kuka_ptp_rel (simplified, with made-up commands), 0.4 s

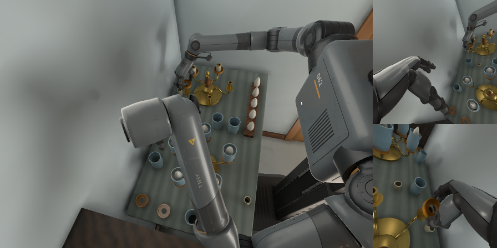R joints 7 53 -6 84 81 -63 -52, 534 -437 168, 1 -1 -100, 70 72 0, 51, tips 16 13 123, 27 80 125, 6 80 124, -13 42 57. L joints 53 35 -22 114 65 -96 12, 559 48 524, 0 -1 -100, -62 78 -1, 96, tips 17 13 122, 29 -106 123, 6 -107 125, -13 -40 67. Torso joints 850. Base. Camera 394 319 1018, 12 -51 -86, -99 -9 -8

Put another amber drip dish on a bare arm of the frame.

R: PTP_REL {A1 1.37, A2 -0.72, A3 -0.36, A4 -2.74, A5 1.41, A6 -1.08, A7 -1.90}
R: GRIP(36.6)
R: SET_thumb({thumb_x 1.4, thumb_y 0.3, thumb_z 0.6})
R: SET_index({index_x -0.1, index_y 1.0, index_z 0.1})
R: SET_ring({ring_x -0.2, ring_y 1.8, ring_z -0.4})
L: PTP_REL {A1 0.02, A2 -0.02, A3 -0.02, A4 -0.09, A5 -0.01, A6 0.02, A7 -0.04}
